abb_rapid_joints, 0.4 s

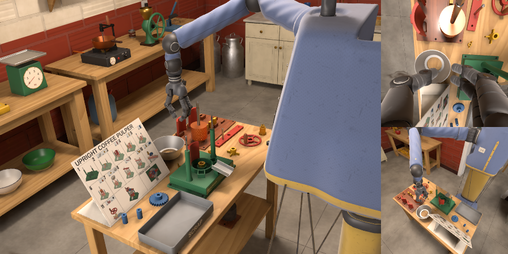R joints 100 44 -118 97 -69 5 -35, 786 -333 210, -2 0 -100, -100 5 2, 29, tips 0 -27 176, 15 25 178, -15 25 178. Torso joints 802. Base. Camera -177 1094 1057, 47 -75 -47, -86 -50 -6
MoveAbsJ [100.2,43.9,-118.1,96.5,-69.1,5.2,-35.3], vmax, fine, tool0;
g_MoveTo 29.1;
Set_thumb [0.0,-26.6,176.1];
Set_index [15.2,25.1,178.2];
Set_middle [-15.2,24.9,177.8];
Set_torso [802.4];
Set_base [0.0,0.0,0.0];

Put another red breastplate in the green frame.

MoveAbsJ [100.5,45.6,-120.3,86.5,-67.5,7.9,-46.4], vmax, fine, tool0;
g_MoveTo 28.8;
Set_thumb [0.0,-26.9,176.1];
Set_index [15.2,25.0,178.1];
Set_middle [-15.2,24.5,177.8];
Set_torso [800.8];
